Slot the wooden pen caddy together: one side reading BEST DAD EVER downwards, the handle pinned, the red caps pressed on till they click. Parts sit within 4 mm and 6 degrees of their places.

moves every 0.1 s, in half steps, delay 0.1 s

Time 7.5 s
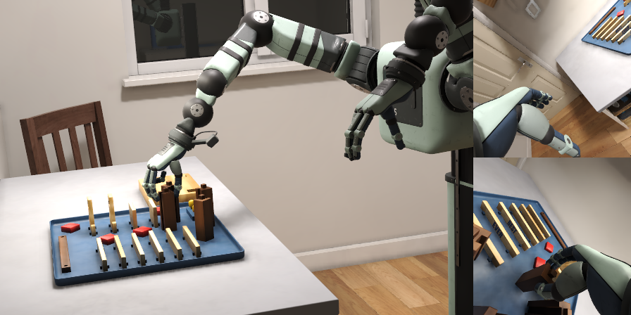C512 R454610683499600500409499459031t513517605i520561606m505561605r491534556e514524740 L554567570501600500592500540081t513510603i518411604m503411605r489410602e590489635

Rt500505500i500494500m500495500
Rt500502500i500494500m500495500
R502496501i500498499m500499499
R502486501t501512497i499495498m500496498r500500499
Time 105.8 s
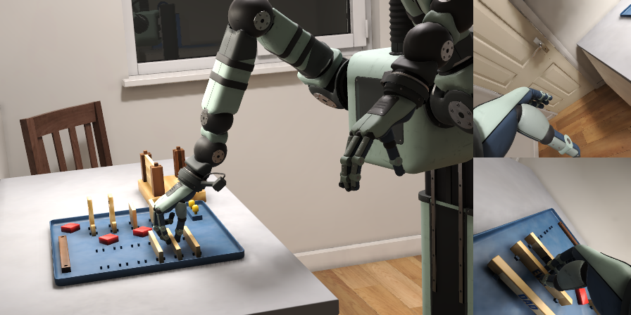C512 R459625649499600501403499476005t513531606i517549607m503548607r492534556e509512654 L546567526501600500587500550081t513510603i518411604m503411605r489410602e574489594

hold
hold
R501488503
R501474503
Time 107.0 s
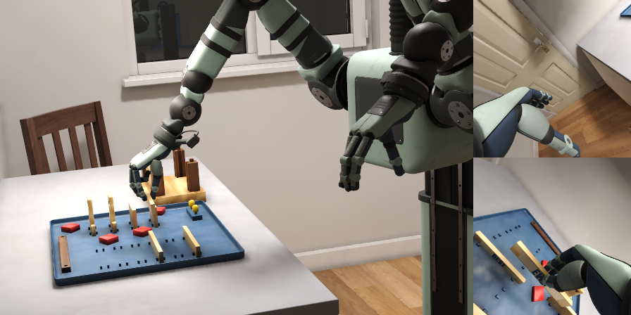C512 R444603670498600500403498475004t512530605i518547606m503547607r492534556e508498680 L546567526501600500587500550081t513510603i518411604m503411605r489410602e574489594

R466472608
R474474608499500502500
R483478612
R490480616501500503500
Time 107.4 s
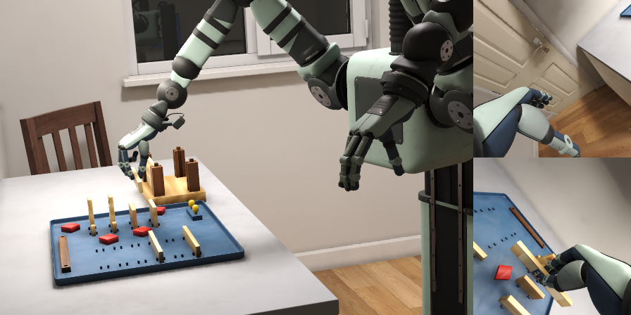C512 R436598695497600500403497475004t512530605i518547606m503547607r492534556e507498697 L546567526501600500587500550081t513510603i518411604m503411605r489410602e574489594

R498482614
R505484614
R515486613499500502500
R524486613e510512560
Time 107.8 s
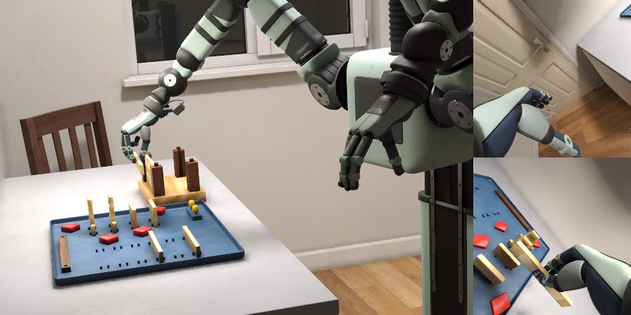C512 R436595720497600500403497475004t512530605i518547606m503547607r492534556e509499713 L546567526501600500587500550081t513510603i518411604m503411605r489410602e574489594

R534488610499498502500e503514542
R541490605e495518532
R550494601e491522530
R557498594501500503500e499522537
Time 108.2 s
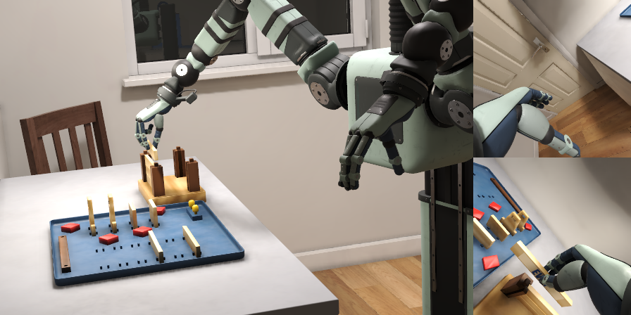C512 R444593744496600499404495474004t512530605i518547606m503547607r492534556e509503722 L546567526501600500587500550081t513510603i518411604m503411605r489410602e574489594

R560502582e499524537
R558506566e495526532
R551512547500500500500e490526524
R539518531e494522522
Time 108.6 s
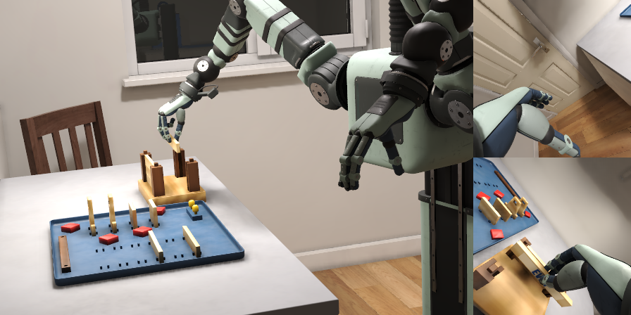C512 R457594761494600499404494474004t512530605i518547606m503547607r492534556e508508729 L546567526501600500587500550081t513510603i518411604m503411605r489410602e574489594

R523520516
R510518506
R504510500
hold
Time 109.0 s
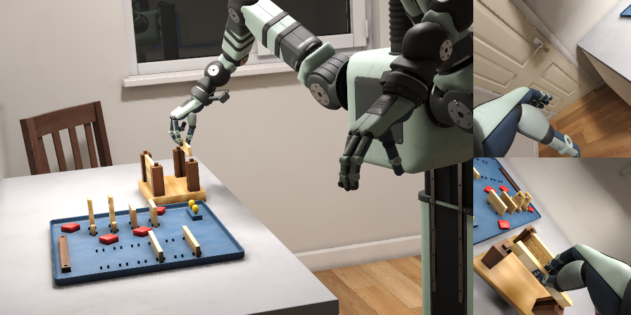C512 R461599764494600498404494474004t512530605i518547606m503547607r492534556e508510731 L546567526501600500587500550081t513510603i518411604m503411605r489410602e574489594

hold
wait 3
R502498497
hold
hold
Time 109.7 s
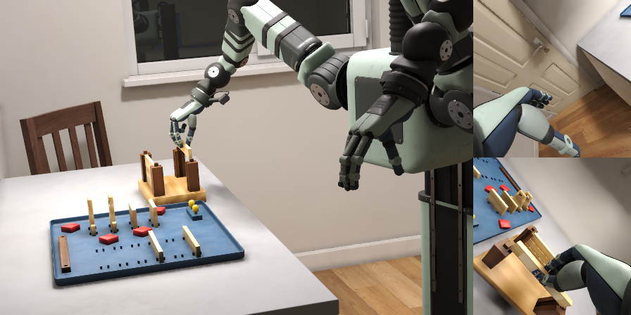C512 R461599764495600499404494474004t512530605i518547606m503547607r492534556e508510731 L546567526501600500587500550081t513510603i518411604m503411605r489410602e574489594

hold
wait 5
R502502501499496502500
R502506504497494501500
R502506504
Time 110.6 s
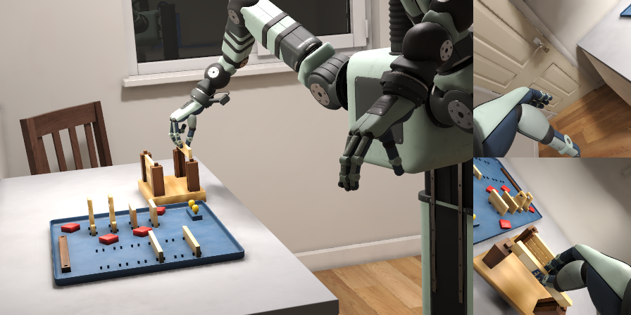C512 R461600764494600498404494472004t512530605i518547606m503547607r492534556e508512733 L546567526501600500587500550081t513510603i518411604m503411605r489410602e574489594

R502504501
R499504497
R499504497
R501504498
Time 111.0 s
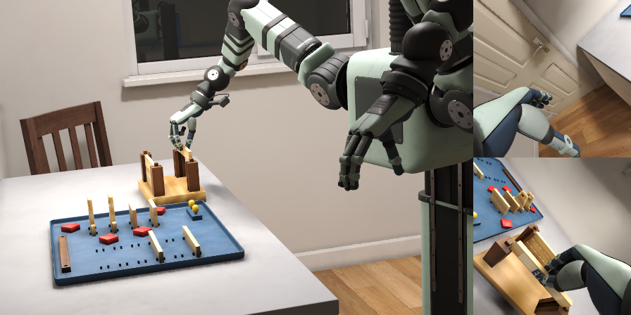C512 R460601764494600497404494471004t512530605i518547606m503547607r492534556e508513733 L546567526501600500587500550081t513510603i518411604m503411605r489410602e574489594

R503504499
R504504500
hold
hold
